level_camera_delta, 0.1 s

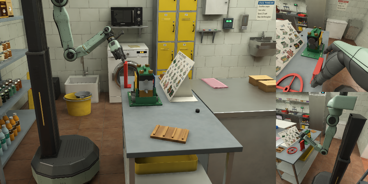R -106 394 1847, 48 88 -1, -2 0 -100, 81, tips 20 -12 148, 20 124 149, 8 53 90, -13 48 79. Base. Camera 1460, 0 33 94, 100 0 0

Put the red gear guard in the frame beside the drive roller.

R504508500500500500493t500507501i500493501m500500501r500500499 B500500500
